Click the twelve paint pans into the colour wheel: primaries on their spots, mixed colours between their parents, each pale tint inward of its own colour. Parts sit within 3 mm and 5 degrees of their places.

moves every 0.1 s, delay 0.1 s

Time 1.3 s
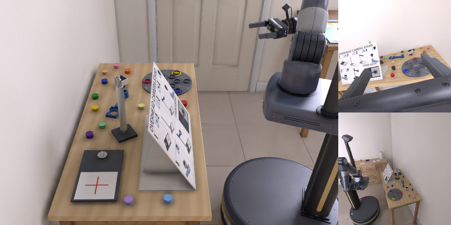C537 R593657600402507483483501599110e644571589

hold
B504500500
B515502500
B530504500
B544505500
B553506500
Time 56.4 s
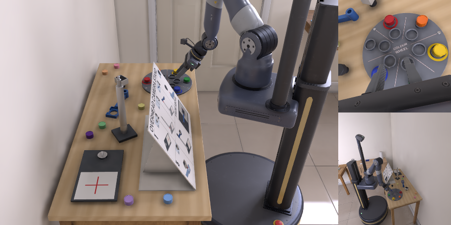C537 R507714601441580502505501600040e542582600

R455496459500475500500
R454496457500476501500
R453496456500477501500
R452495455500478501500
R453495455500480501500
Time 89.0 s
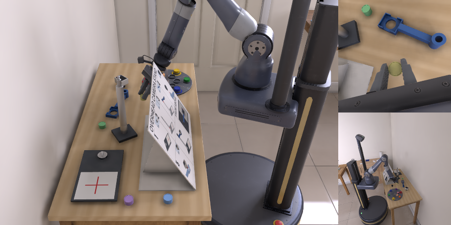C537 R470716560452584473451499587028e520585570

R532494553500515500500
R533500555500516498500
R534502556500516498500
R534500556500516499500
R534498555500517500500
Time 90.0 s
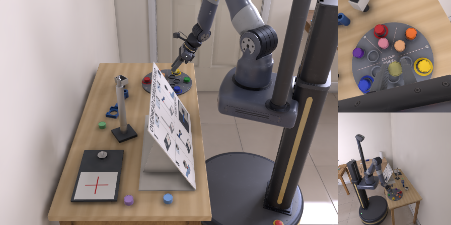C537 R505713617445584503506500600028e546580601

R507510510
R502503503500501500500
hold
R500499499
R499500499
R492503500
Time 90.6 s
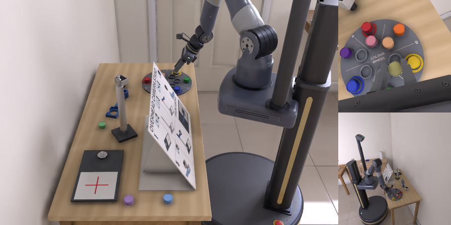C537 R508716621445584505510500600028e548583606

R485507501
R485509501
R490510500
R495510500
R499511500
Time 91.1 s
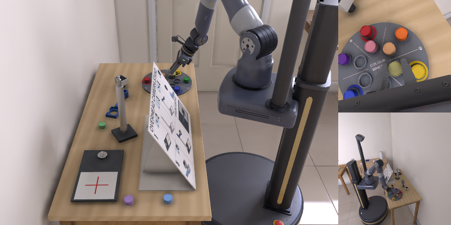C537 R502720621446584505510500600028e543587606

R500513500
R501514500
R500513500
R500511500
R500505500
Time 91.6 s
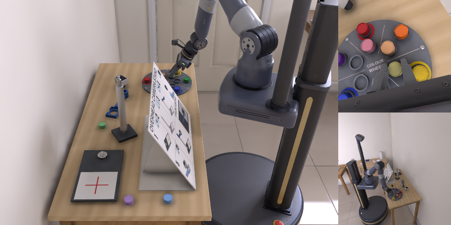C537 R501724621444583505509500600028e541592609

R500498500
R500497500
hold
hold
R500496500500500500512
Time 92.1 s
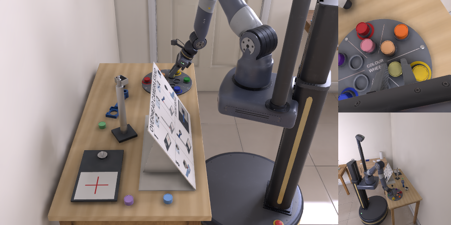C537 R501724621446584505510500600028e541591608

hold
hold
hold
R501496499
R501489499
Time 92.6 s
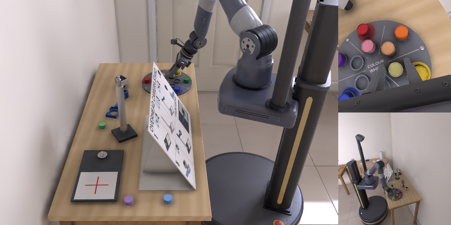C537 R501723621446584505510500600040e541590608

R496481493500498500500
R488476483500493500500
R477478470500487501500
R468485457500482501500
R463492449500479500500
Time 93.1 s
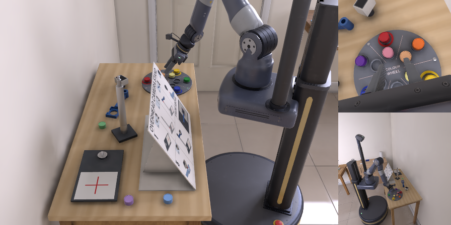C537 R494713612445583498496500600040e541582599

R462497447500478500500
R461499446499478501500
R462500446499478501500
R463500447499479500500
R463499446499481500500
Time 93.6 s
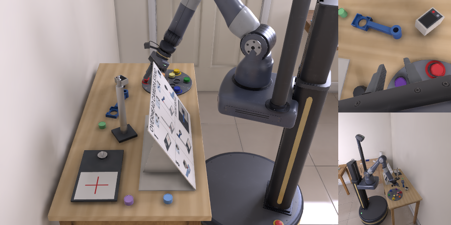C537 R472712583450583476456500590040e528583584

R463497446499482501500
R464494447499484502500
R465493447499485502500
R465493447499486503500
R464496447499487503500
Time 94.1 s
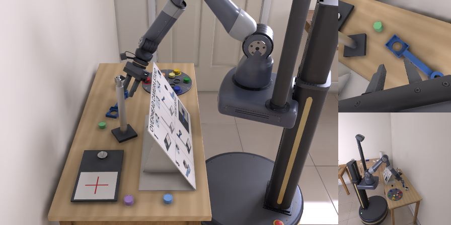C537 R451710553459582460430500571040e517587568

R465500448499488502500
R467506453499488500500
R470512459499489500500
R476516469500492500500
R484518478500494499500
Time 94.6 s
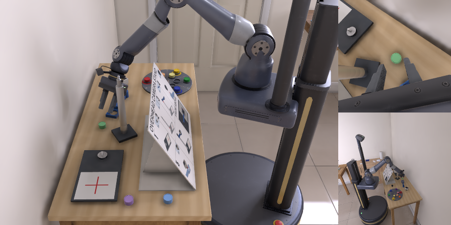C537 R433714527468582452416499554040e507599555

R491514487
R497506495500499500500
R500500500
hold
hold
R501509502500500501512
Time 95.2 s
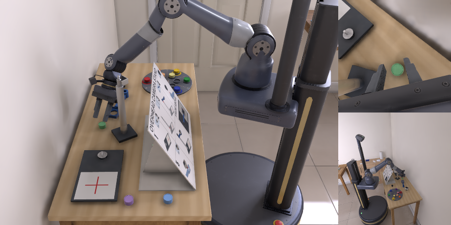C537 R429719522472582451414500550040e503607551

R501518502
R502517501
R501511500
R501504500
hold
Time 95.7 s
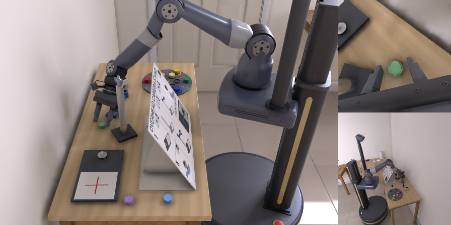C537 R429726523471582451414500550052e500612551

hold
hold
R501499501500500500460
R501499501500500500460
R501499500499500500460
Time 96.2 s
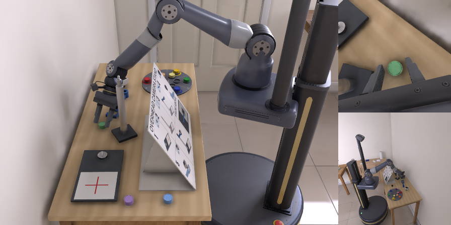C537 R429726523471582451414500550043e500612551

R501499500499500500462
R501499501500500500500
hold
R501498500
R501491500
R502483501
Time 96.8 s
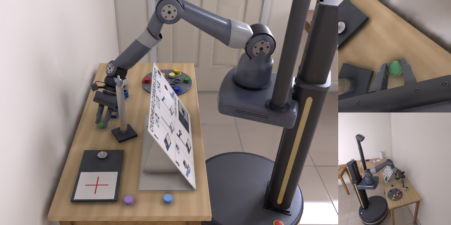C537 R429726523471582450414500550028e500612551

R509474508500502501500
R518468517499504502500
R530470528499507502500
R539477538499509501500
R544486544500510501500
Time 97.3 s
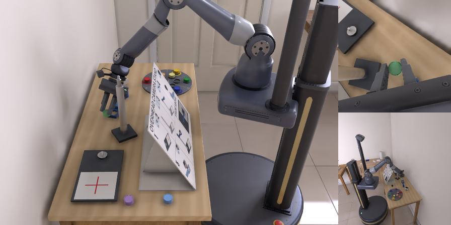C537 R437713530466581452417498556028e508597555

R546494547500512500500
R546500549500514498500
R545503550500514498500
R545504549500515498500
R546504549500518498500
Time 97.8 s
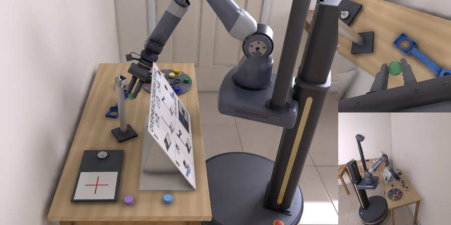C537 R461710555456581460432499573028e520585569

R545502548501519499500
R545501548501521499500
R546499549500523499500
R546497548500524499500
R545497547501525500500
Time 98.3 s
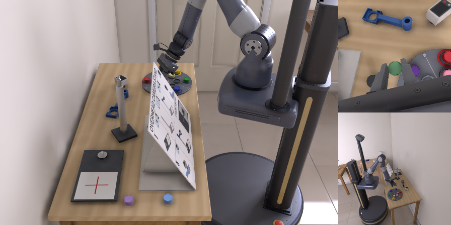C537 R486710581446582479464501593028e532579584

R544499545501525501500
R540503542500524500500
R536508538500523500500
R526514529501518500500
R517517520501513499500
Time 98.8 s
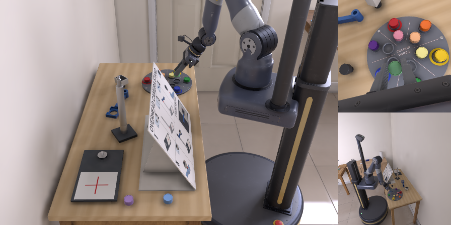C537 R509711604442581505509501600028e546579598

R509512510
R503504503500502500500
hold
hold
hold
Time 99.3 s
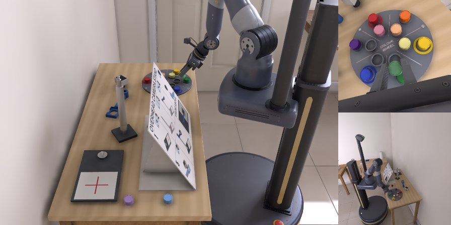C537 R514716609444582512521500598028e546583604

hold
R499500499
hold
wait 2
R492503501
R485507502
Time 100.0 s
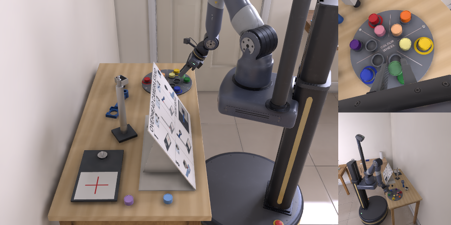C537 R514716609444582512521500598028e545583604

R486509502
R491510501
R495510501
R499511500
R501513500
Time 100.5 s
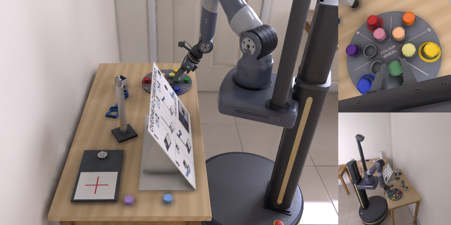C537 R508721610444582512521500598028e539589605

R501515500
R499513500
hold
R500505499
R500498499
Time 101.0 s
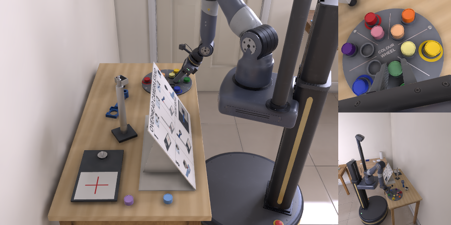C537 R508724610442581513521500598028e538592608

R500497499
hold
R500496499500500500500
hold
hold
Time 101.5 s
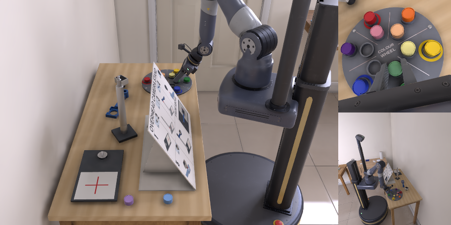C537 R508724610444582512521500598028e538591606

R500496499500500500512
hold
hold
hold
R501499500
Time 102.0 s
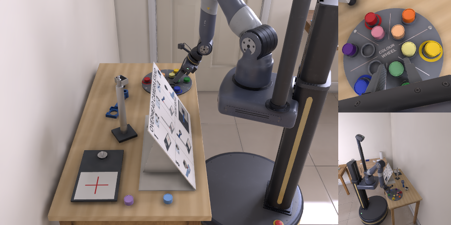C537 R508723610444582512521500598040e538590606

R501492500
R501484500
R502475498
R504470497
R505474496
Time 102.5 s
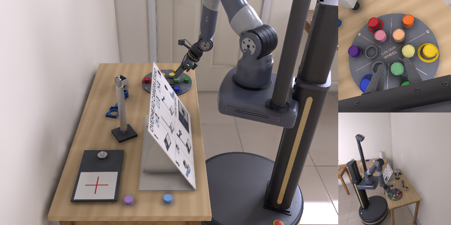C537 R508718610444582512521500598040e542584601

R505482496
R503491498
hold
R500500500
hold
hold
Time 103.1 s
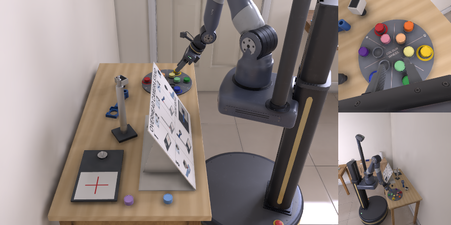C537 R510708609444582513521500598040e547576595

B496503500
B490509500
B483517501
R501499498500500501500 B476523501
B470528501
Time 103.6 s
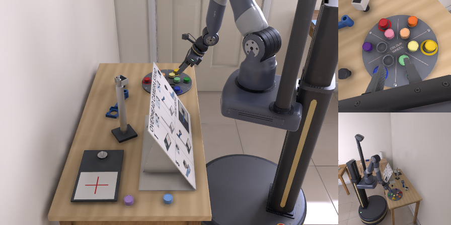C537 R513709602444582512521500598040e550576590

B465533501
B460538501
B456542501
B453544501
B451546501
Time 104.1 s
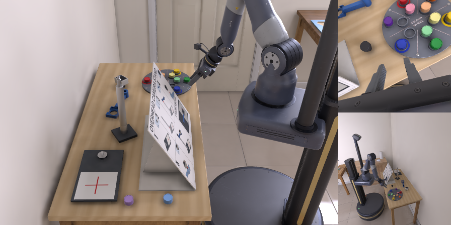C537 R525709575444582512521500598040e562576566

B451547501
B452545501
B452544502
B455542502
B459540501
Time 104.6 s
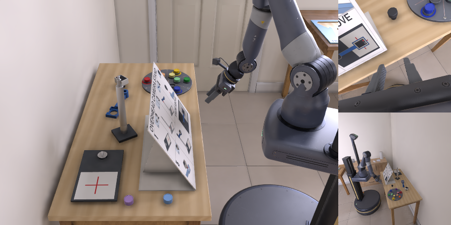C537 R542708542444582512520500598040e578576532

B463536501
B468530501
B473525501
B480519500
B487513500
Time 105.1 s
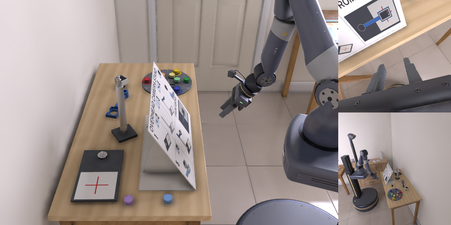C537 R553708519444582512520500598040e590576508

B494506500
hold
hold
hold
hold
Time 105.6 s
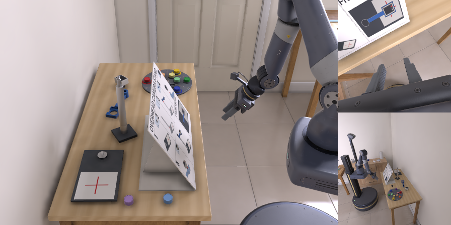C537 R554709516444582512520500598040e592576504

R493497487500497500512
R485493474499493500500
R479490462499489499500
R476489454499487499500
R474488446499486500500
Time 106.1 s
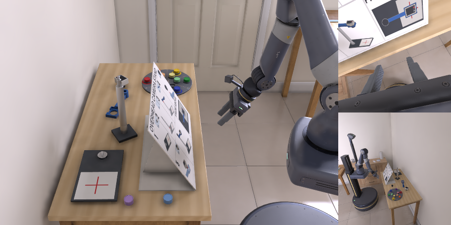C537 R546705503443582504508501600052e589573496

R474487442500486500500
R475487440500485500500
R475486440500486500500
R476486440500487501500
R477487440499488501500
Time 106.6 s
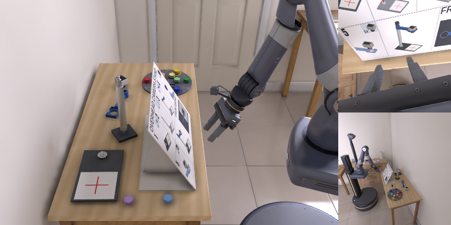C537 R532698472445583490482500598052e585568474

R478487440499489501500
R478487440499491502500
R478488440499494501500
R477490441
R473495446499504499500
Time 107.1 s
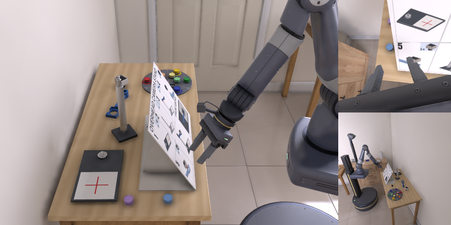C537 R519692438446582481466500594052e585566455

R471501452499509498500
R475505469500510498500
R480505485500508500500
R482504493500508501500
R482505494501508501500
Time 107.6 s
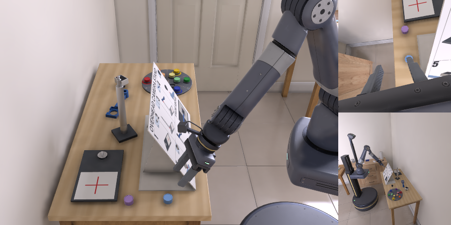C537 R505693420445583489481501598052e580572442

R482505492501507500500
R478507492501509500500
R465513492503515502500
R452520494504520504500
R448524502502523505500
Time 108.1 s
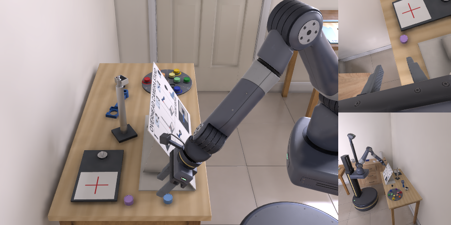C537 R489699415443582505503496600052e571581434

R451527511501524505500
R461527521499523504500
R471527526498520504500
R481524525498514503500
R489519519498509502500
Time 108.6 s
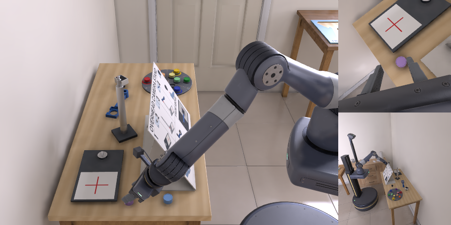C537 R468714424444578528543498590052e555604428

R495510511499505501500
hold
hold
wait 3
R502499501
hold
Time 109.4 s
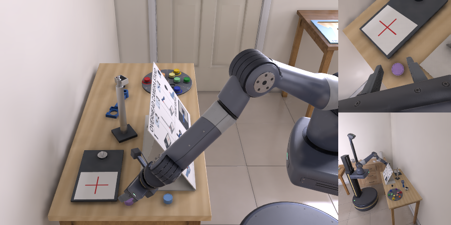C537 R465718428445578531548500588052e552610430

R501498501
hold
hold
R500509501
R500518502
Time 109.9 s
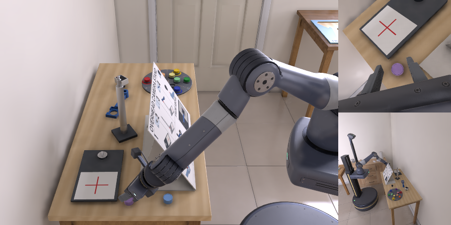C537 R465718428445578530548500588052e552609430

R500517502
R500510501
R501504500
hold
R501499500
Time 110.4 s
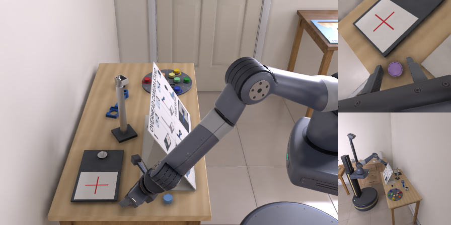C537 R465725428445578531548500588052e550615429

hold
R501499501500500500460
R501499501500500500460
R501499500500500501460
R501499500500500501460
R501499500500500500466
hold
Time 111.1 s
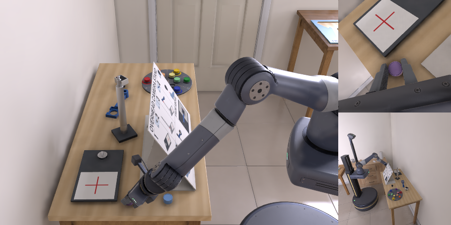C537 R465726428445577531548500588030e550615429

R501497501
R501491501
R500482500
R498470498501501501500
R496458495502502501500
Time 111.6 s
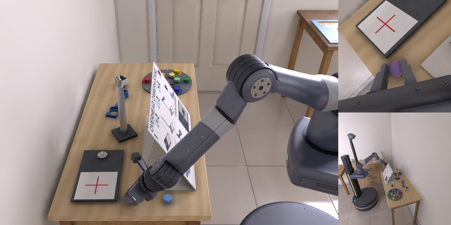C537 R465722428445578531548500588028e551612430

R495447492503503502500
R496440491503504502500
R498436493502505501500
R500436499502505500500
R502438510501506499500
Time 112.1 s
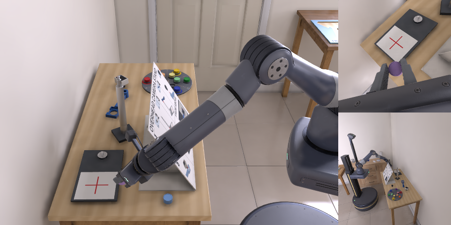C537 R462693424445575537554497584028e558599429

R504443523499507499500
R504454540497507499500
R503465554497508498500
R503476561497508499500
R504483562498507500500
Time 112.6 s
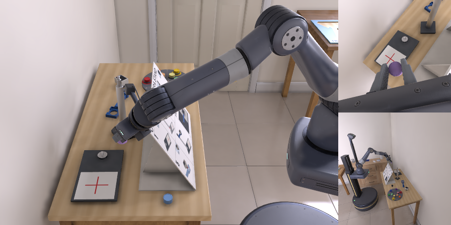C537 R464665441452577542564498577028e566584439

R506486564499507500500
R507488565499507500500
R509490564499506500500
R510490564500506500500
R512490564501506500500
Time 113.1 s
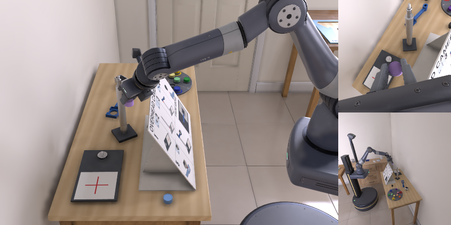C537 R467658475458579545573500568028e569578454

R513490565501507500500
R514491564501507500500
R514491563501506501500
R514492564501506501500
R514493564501507501500
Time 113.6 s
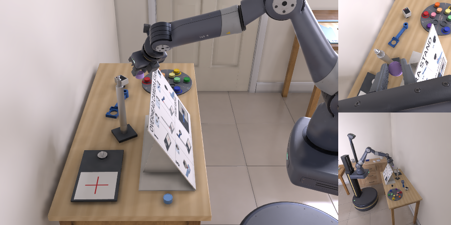C537 R474654511464578551581499559028e573575468

R514496565501507501500
R514499564500506502500
R514505563500506502500
R514513561500506501500
R514523558500505500500
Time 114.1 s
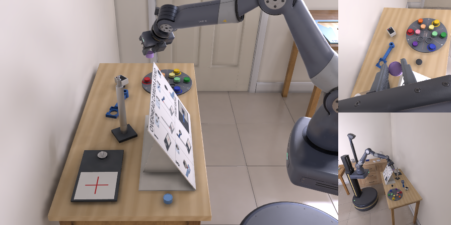C537 R481653546469577555588501548028e573578483

R514531554499504500500
R513538549499504500500
R512544544499503499500
R510549538
R509552536
